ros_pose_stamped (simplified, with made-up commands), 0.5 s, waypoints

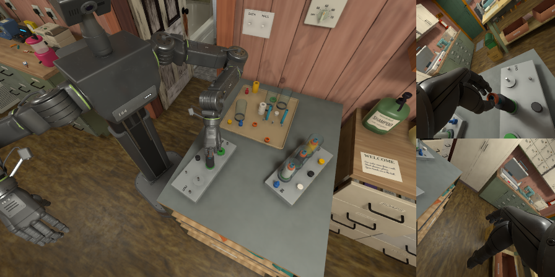R 324 -383 1173, 0 0 -100, 100 0 0, 81, tips 13 -10 103, 18 89 104, 3 90 105, -11 90 102, -24 88 86. L 424 77 1023, 0 0 -100, -64 76 0, 16, tips 13 -25 104, 20 -52 105, 5 -54 105, -8 -34 55, -18 -33 50. Base. Camera 697 -198 1651, -41 41 -81, 75 67 -4
right_pose: {position: {x: 0.3236, y: -0.3832, z: 1.1734}, orientation: {x: -0.707, y: -0.707, z: 0.001, w: 0.001}}
right_gripper: {position: 0.0806}
right_thumb: {thumb_x: 0.0125, thumb_y: -0.0104, thumb_z: 0.1033}
right_index: {index_x: 0.0177, index_y: 0.0890, index_z: 0.1043}
right_middle: {middle_x: 0.0033, middle_y: 0.0896, middle_z: 0.1053}
right_ring: {ring_x: -0.0105, ring_y: 0.0899, ring_z: 0.1022}
right_little: {little_x: -0.0237, little_y: 0.0879, little_z: 0.0858}
left_pose: {position: {x: 0.4240, y: 0.0769, z: 1.0228}, orientation: {x: -0.343, y: 0.939, z: 0.001, w: 0.001}}
left_gripper: {position: 0.0157}
left_thumb: {thumb_x: 0.0127, thumb_y: -0.0246, thumb_z: 0.1042}
left_index: {index_x: 0.0201, index_y: -0.0517, index_z: 0.1053}
left_middle: {middle_x: 0.0048, middle_y: -0.0543, middle_z: 0.1048}
left_ring: {ring_x: -0.0083, ring_y: -0.0338, ring_z: 0.0554}
left_little: {little_x: -0.0183, little_y: -0.0332, little_z: 0.0503}
base: {forward: 0.0000, left: 0.0000, turn_left: 0.000}

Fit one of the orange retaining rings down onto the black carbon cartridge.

right_pose: {position: {x: 0.3238, y: -0.3831, z: 1.1734}, orientation: {x: -0.707, y: -0.707, z: 0.001, w: 0.001}}
right_thumb: {thumb_x: 0.0125, thumb_y: -0.0103, thumb_z: 0.1033}
left_gripper: {position: 0.0000}
left_thumb: {thumb_x: 0.0134, thumb_y: -0.0352, thumb_z: 0.1014}
left_index: {index_x: 0.0193, index_y: -0.0472, index_z: 0.1038}
left_middle: {middle_x: 0.0048, middle_y: -0.0489, middle_z: 0.1037}
left_ring: {ring_x: -0.0083, ring_y: -0.0337, ring_z: 0.0537}
left_little: {little_x: -0.0176, little_y: -0.0332, little_z: 0.0492}
base: {forward: 0.0001, left: -0.0001, turn_left: 0.000}
